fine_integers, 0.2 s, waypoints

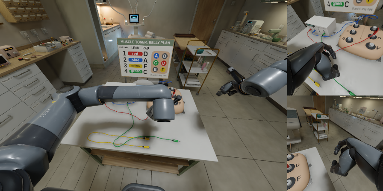R 577 -363 257, 38 27 -89, 64 -76 4, 9, tips 17 28 108, 26 64 108, 6 43 75, -13 40 66. L 460 -53 146, 17 -42 -89, -65 -72 22, 8, tips 17 -29 107, 26 -64 109, 6 -44 75, -13 -41 66. Base. Head 6 42. Camera 133 9 594, 74 8 -67, 10 -99 0
57667,-36305,25735,-27520,-10237,-6988,933,1718,2786,10773,2551,6389,10843,560,4348,7523,-1308,3994,6639,45990,-5259,14573,25912,-9267,4363,818,1725,-2911,10746,2552,-6407,10864,560,-4351,7502,-1316,-4070,6618,0,0,0,1036,7330

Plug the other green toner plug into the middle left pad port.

57672,-36307,25766,-27511,-10239,-6996,937,1747,2814,10771,2594,6316,10891,560,4349,7534,-1341,3981,6586,42941,-9422,14319,25346,-11321,3873,818,1717,-2920,10752,2562,-6409,10869,560,-4344,7482,-1351,-4037,6559,3,0,-3,1029,7330
